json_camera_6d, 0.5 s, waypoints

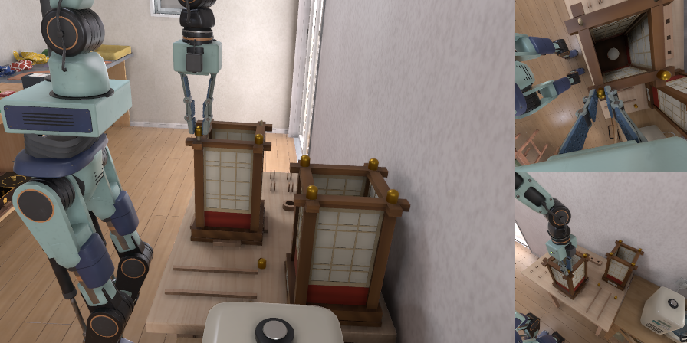R -135 -108 937, -5 91 41, 100 6 -3, 19. Base. Camera 601, 4 -91 -41
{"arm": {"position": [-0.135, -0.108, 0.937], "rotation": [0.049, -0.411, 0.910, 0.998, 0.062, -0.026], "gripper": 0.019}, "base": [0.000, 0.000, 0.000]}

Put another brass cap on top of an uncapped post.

{"arm": {"position": [-0.135, -0.098, 0.941], "rotation": [0.049, -0.410, 0.911, 0.998, 0.060, -0.027], "gripper": 0.008}, "base": [0.000, 0.000, 0.000]}
